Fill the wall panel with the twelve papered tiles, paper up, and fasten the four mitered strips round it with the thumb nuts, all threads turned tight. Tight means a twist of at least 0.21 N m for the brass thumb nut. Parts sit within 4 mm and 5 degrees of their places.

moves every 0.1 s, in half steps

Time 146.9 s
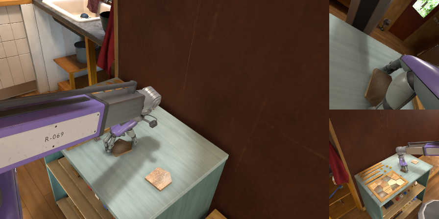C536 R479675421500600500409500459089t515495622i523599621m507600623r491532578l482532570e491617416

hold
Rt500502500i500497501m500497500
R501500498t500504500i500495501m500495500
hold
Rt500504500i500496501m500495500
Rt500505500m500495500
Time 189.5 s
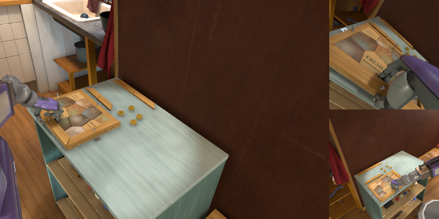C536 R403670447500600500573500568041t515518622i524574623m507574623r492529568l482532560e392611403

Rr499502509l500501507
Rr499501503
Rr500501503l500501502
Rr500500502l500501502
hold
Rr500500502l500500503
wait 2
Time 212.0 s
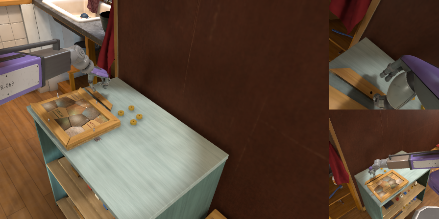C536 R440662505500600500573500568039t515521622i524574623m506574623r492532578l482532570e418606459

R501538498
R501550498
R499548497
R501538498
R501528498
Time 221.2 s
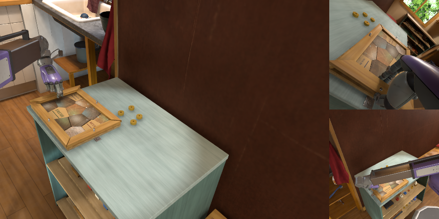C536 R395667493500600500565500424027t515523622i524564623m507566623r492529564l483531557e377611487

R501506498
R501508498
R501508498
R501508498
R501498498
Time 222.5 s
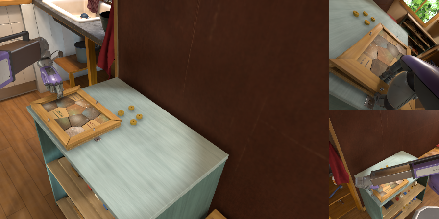C536 R395668493500600500566500425027t515523622i524564623m507566623r492529564l483531557e377612487

R500498500500492500500
R503498499500494500500t502519494
R503500499500496500500
R501504498
R501506498
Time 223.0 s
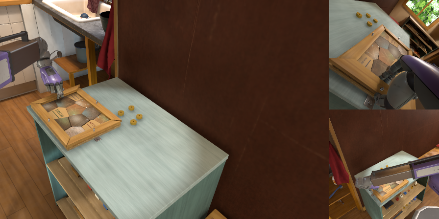C536 R395668493500600500569500427027t515523622i524564623m507565623r492529564l483531557e377612486

R501508498
R501498498
hold
hold
hold
hold
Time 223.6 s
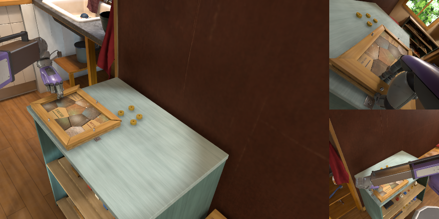C536 R395668493500600500569500427027t515523622i524564623m507565623r492529564l483531557e377612486

hold
hold
R500494500
R500490500
R501486498
R501486498
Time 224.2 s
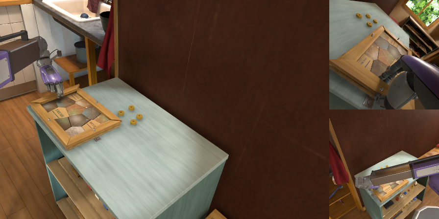C536 R395667493500600500569500427027t514523622i524564623m507565623r492529564l483531557e377611486

R503486499
R503486499500498500500
R501490498500494500500
R501494498500490500500
R501500498500490500500
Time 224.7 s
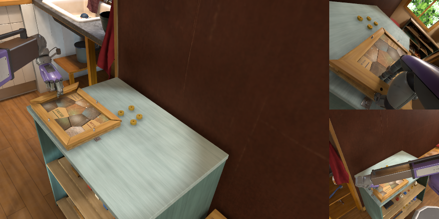C536 R395665493500600500571500430027t514523622i524564623m507566623r492529564l483531557e376609485

R501502498500492500500
R500506500
R500508500
R501510498
R501508498
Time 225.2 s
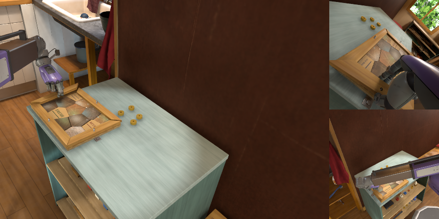C536 R395667493500600499574499433027t514523622i524564623m507566623r492529564l483531557e376611484

R501504498
hold
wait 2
R501500498502502501500
R501500498502506501500
R501500498500508500500
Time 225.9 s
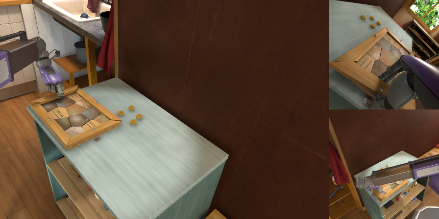C536 R395668493500600500573500431027t514523622i524564623m507566623r492529564l483531557e376611484

R501498498500510500500
R501498498500508500500
R501498498500508500500
R501500498500508500500
R501500498500508500500
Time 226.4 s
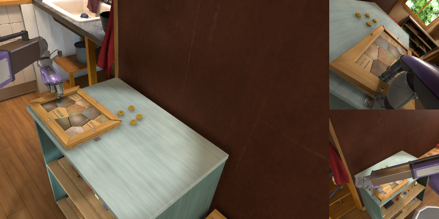C536 R395668493500600500567500426027t514523622i524564623m507566623r492529564l483531557e377612486

R501498498500506500500
R501498498500504500500
hold
R501498498t504519495m499493497
hold
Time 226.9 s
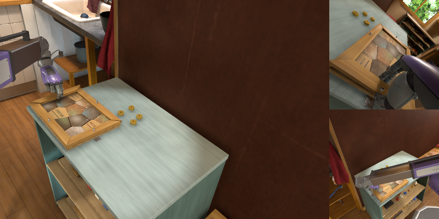C536 R395668493500600499565500424027t514523622i524564623m507566623r492529564l483531557e378612487

hold
R501496498
R501492498498500504500
R502490501496500505500
R502490501496498505500
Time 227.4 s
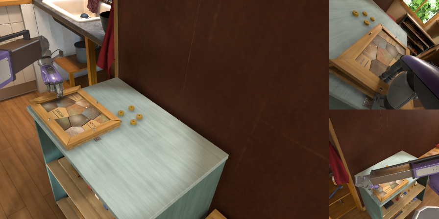C536 R395667493498600498565500424027t515523622i524564623m506565622r492529564l483531557e378611487

R502492501497494503500
R503494499498490504500
R501498498499490502500
R501502498
R501506498
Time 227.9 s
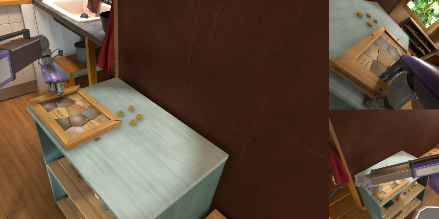C536 R395666493496600496570500428027t515523622i524564623m506565622r492529564l483531557e378610487

R501508498
R501506498
R501502498500502500500
R501500498500504500500t502519495
R501500498500506500500
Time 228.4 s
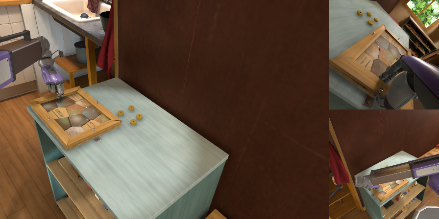C536 R395668493497600496569500427027t515523622i524564623m506565622r492529564l483531557e378612487

R501500498500506500500
R501498498500506500500
R501500498500506500500
R500502500
R501504498503502499500
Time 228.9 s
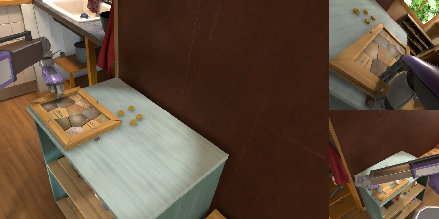C536 R395669493497600496565499424027t514523622i524564623m506565622r492529564l483531557e379612488

R501504498503500497500
R501504498504500495500
R499502497504500495500
R499498497503500497500
hold
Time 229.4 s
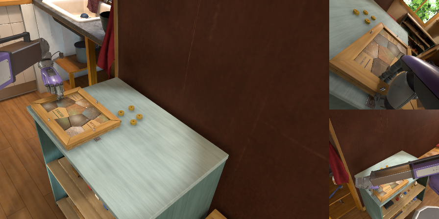C536 R395670493500600499565500424027t514523622i524564623m506565622r492529564l483531557e378613487

hold
hold
Rt502511498i499495499m500497499r500500499
Rt500501500i500499500m500499500r500500499
Rt500499500i500501500m500501500r499500500
Rr499500500
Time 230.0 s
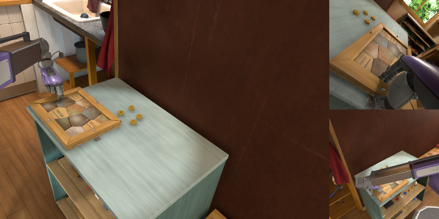C536 R395669493500600500565500424030t514520622i524565623m506566623r492529564l483531557e378613487

Rt500500499i500501500m500501500r500500499
Rt500499500i500501500m500502500r500500499
Rt500496500i500507500m500505500
Rt501494500i500510500m500508500r499501505l500500506
Rt501496500i500510500m500507500r499501506l500500505
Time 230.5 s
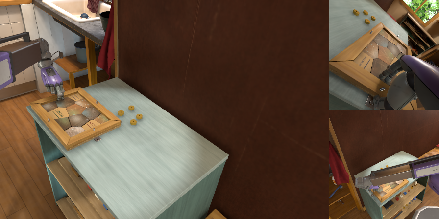C536 R395669493500600500565500424041t514516622i524573624m506573623r492529567l483531559e378613487

Rt501500500m500505500l500501510
R501500498t501503500i500502499r500500506l500500505
Rr500500506
Rl500501502
R500498500r500502504l500502505
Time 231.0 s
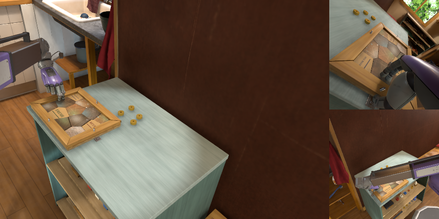C536 R395670493500600500565500424043t515518622i524576623m506576623r492530576l482531566e378613487

Rt500501500
Rl500501504
R498498499
hold
hold
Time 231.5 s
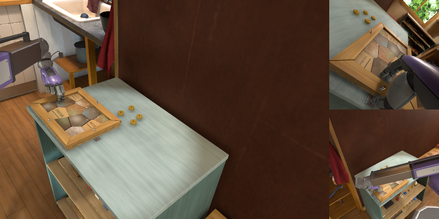C536 R395670493500600500565500424042t515519622i524576623m506576623r492532578l482532570e377613487

hold
R501474498t500502500i500498500m500498500
R505452498501496498500t500504499i499499500
R529440497501480498500t500511498i499496500m500495499r500499496l501499498
R558448497500460500500t500501500i500499500m500499500r499500500l500500501
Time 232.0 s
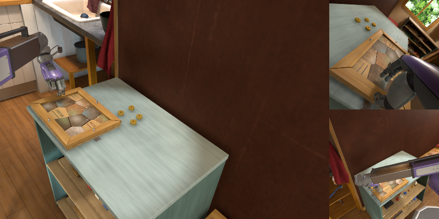C536 R398661493500600500571500430033t515525621i523574623m506573622r492531577l482532569e378607486

R592466494500438500500t500504499i500499500m500498499r500499499l500500501
R612484492500424500500t500496501m500501501r500500501
R624496490500414500500
R626500491500412500500
R626500491503412499500
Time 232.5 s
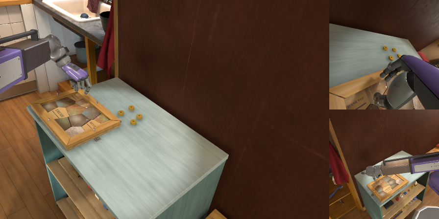C536 R426658492499600499599501489036t515522622i523573623m506573623r492531578l482532570e396603469

R626498491503412499500t500499500
R626498491503412499500
R626500491503412499500
R626500491503414499500
R626500491503414499500
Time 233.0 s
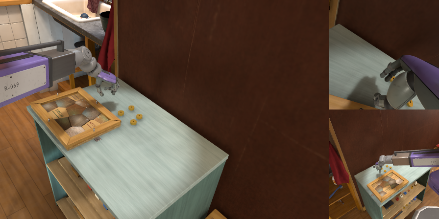C536 R456658490499600499581502559037t515522622i523573623m506573623r492531578l482532570e426602449

R621500491503418499500
R612502492503424499500
R595514493503436499500
R572526494504452500500
R545536496503468499500
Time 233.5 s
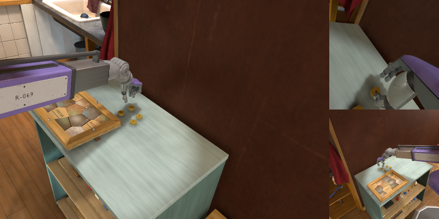C536 R479662489500600500538500593037t515522622i523573623m506573623r492531578l482532570e458605441

R526534496503482499500
R510522498
hold
hold
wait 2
R499520497
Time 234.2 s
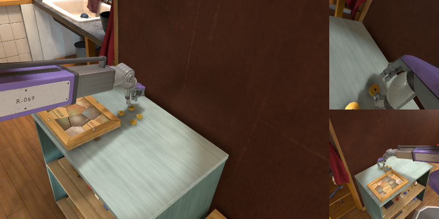C536 R482666489500600500533500594037t515522622i523573623m506573623r492531578l482532570e463609440

R499540497497500501500
R499542497
R499528497500500500500
R499512497
hold
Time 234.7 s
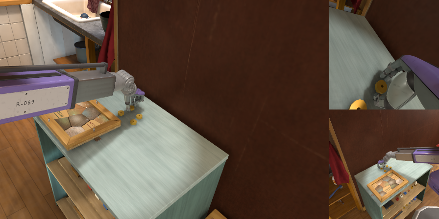C536 R481674489500600500533500594037t515522622i523573623m506573623r492531578l482532570e463616441

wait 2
Rt500503500i500498500m500496499
Rt500505500i500497500m500494499
Rm500495500
Rt500504500i500497500m500496500
Rt500504500i500497500m500496500
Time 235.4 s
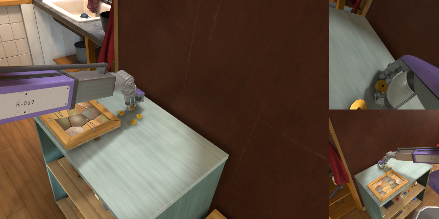C536 R481674489500600500533500594028t515526622i523570623m506568623r492531578l482532570e463616441

Rt500504500m500495500
Rt500499500i500497500m500501500
Rm500501500
Ri500497501
Ri500497500
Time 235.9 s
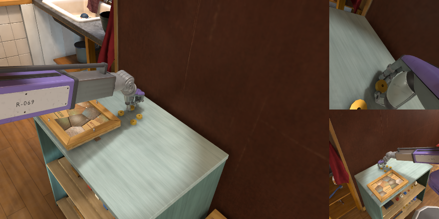C536 R481674489500600500533500594026t515526622i523567623m506567623r492531578l482532570e463616441

Ri500496500
Ri500494499
Rt500505499i500497499m500498499
Rt501511497i499496499m500495498r500499496l501500497
Rt501514496i499496499m500494498l502499496
